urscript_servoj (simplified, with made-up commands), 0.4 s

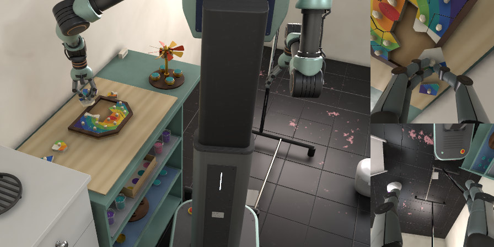R joints -29 2 127 2 -99 -89, 258 -242 969, 0 0 -100, 0 100 0, 126, tips 0 -75 146, 12 74 147, -12 74 147. L joints -39 62 79 74 -47 -89, 203 595 884, -1 -3 -100, -28 96 -3, 3, tips 0 11 146, 12 -12 147, -12 -6 146. Torso joints 931. Base. Camera -1249 35 1955, 77 7 -63, 10 -100 1
right: servoj([-0.5033, 0.0350, 2.2238, 0.0314, -1.7212, -1.5490])
right: rq_move(0)
right: set_thumb([0.000, -0.075, 0.146])
right: set_index([0.012, 0.074, 0.147])
right: set_middle([-0.012, 0.074, 0.147])
left: servoj([-0.6860, 1.0810, 1.3704, 1.2846, -0.8234, -1.5593])
left: rq_move(250)
left: set_thumb([0.000, 0.011, 0.146])
left: set_index([0.012, -0.012, 0.147])
left: set_middle([-0.012, -0.006, 0.146])
set_torso([0.931])
set_base([0.000, 0.000, 0.0000])

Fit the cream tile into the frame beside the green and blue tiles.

right: servoj([-0.5034, 0.0336, 2.2240, 0.0301, -1.7214, -1.5498])
left: servoj([-0.7504, 1.0880, 1.4845, 1.1913, -0.8336, -2.1014])
left: rq_move(255)
left: set_thumb([0.000, 0.008, 0.145])
left: set_index([0.012, -0.007, 0.146])
set_base([0.000, 0.000, -0.0001])
